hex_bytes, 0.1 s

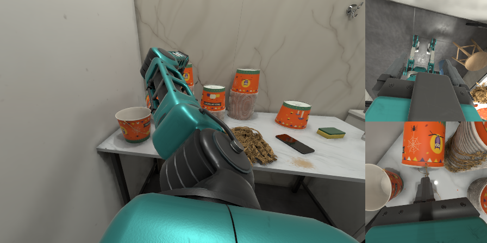R -75 210 766, -32 88 34, 73 0 68, 0. L -302 173 -40, 0 100 0, 17 0 99, 94. Camera 401, 0 44 90, 100 0 0

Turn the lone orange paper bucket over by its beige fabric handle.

85180A7AD7DF81C82EFF4800800800800800800000
